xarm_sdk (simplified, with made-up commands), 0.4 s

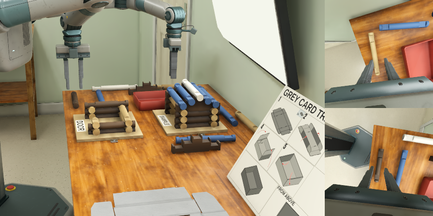R 300 92 72, 0 0 -100, 92 39 0, 40. L 660 347 74, 0 -2 -100, 27 -96 2, 40. Base. Camera 956 -1640 620, -16 93 -33, 98 18 2
right.set_servo_cartesian([300.4, 91.5, 71.7, 180.0, 0.2, 113.0])
right.set_gripper_position(263)
left.set_servo_cartesian([660.3, 347.1, 74.5, 178.9, 0.3, 15.8])
left.set_gripper_position(267)
base.move(0.0, 0.0, 0.0)

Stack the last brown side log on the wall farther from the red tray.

right.set_servo_cartesian([300.2, 91.6, 71.7, 180.0, 0.2, 113.0])
left.set_servo_cartesian([669.3, 367.8, 72.8, 179.5, 0.0, 15.7])
base.move(0.1, 0.0, 0.0)
